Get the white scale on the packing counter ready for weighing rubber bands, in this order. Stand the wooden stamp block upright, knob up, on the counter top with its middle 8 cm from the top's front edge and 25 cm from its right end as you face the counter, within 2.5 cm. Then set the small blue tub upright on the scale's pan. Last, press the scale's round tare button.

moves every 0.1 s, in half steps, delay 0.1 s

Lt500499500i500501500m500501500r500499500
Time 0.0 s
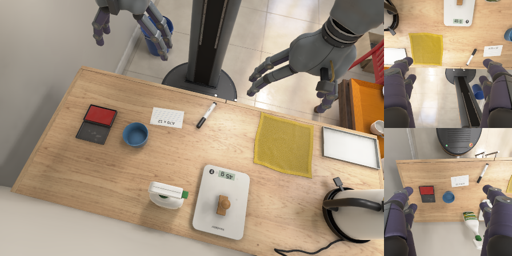C566 R469610359500600500597500477151t522413676i522587676m478587676r478413676e397560434 L567609323500600500403500523151t522588676i522412676m478412676r478588676e652560385

L495506492t500491500i500509500m500509500r500491500
L488518479496500500500t500488500i500512500m500512500r500488500
L479532461492500503500t500489500i500511500m500511500r500489500
L472544444490502503500t500492500i500511500m500511500r500489500
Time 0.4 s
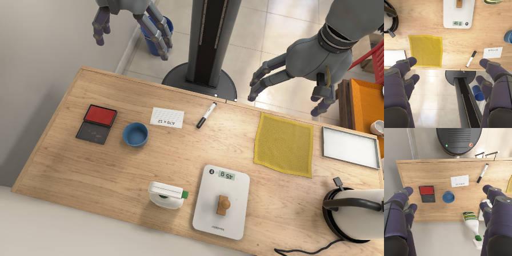C566 R469610359500600500597500477151t522413676i522587676m478587676r478413676e397560434 L565612320500600498403500523136t522578676i522422676m478422676r478578676e651560383

L467552434486502503500t500495500i500511500m500511500r500489500
L465556430480502506500t500495500i500511500m500511500r500489500
L464558428478502506500t500494500i500511500m500511500r500489500
L464558428476502506500t500493500i500511500m500511500r500489500e476506480
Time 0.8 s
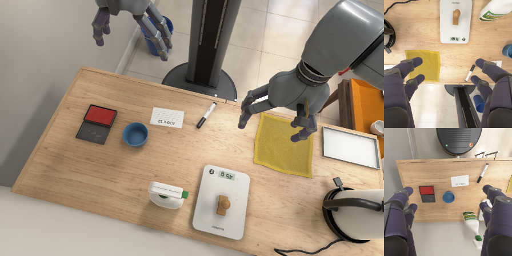C566 R469610358500600500597500477151t522413676i522587676m478587676r478413676e397560434 L558623305497599488403500524116t522570676i522435676m478435676r478565676e646562378

L462556429476502506500t500492500i500511500m500511500r500489500
L462556429477502508500t500492500i500511500m500511500r500489500
L463560431479502508500t500491500i500512500m500512500r500488500
L465562430480502506500t500491500i500512500m500512500r500488500
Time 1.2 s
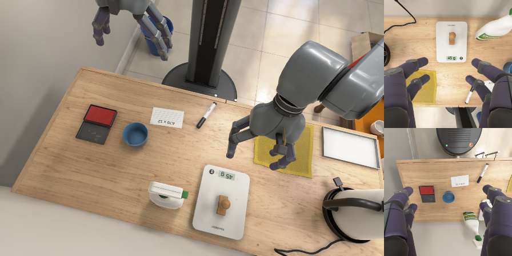C566 R469610359500600500597500477151t522413676i522587676m478587676r478413676e397560434 L550636289493596473403500525093t522560676i522448676m478448676r478552676e639564372

L467562432482502503500t500491500i500512500m500512500r500488500
L471562438484502503500t500491500i500512500m500512500r500488500
L476558450486500505500t500489500i500505500m500505500r500495500
L481554459490500505500t500488500i500505500m500505500r500495500
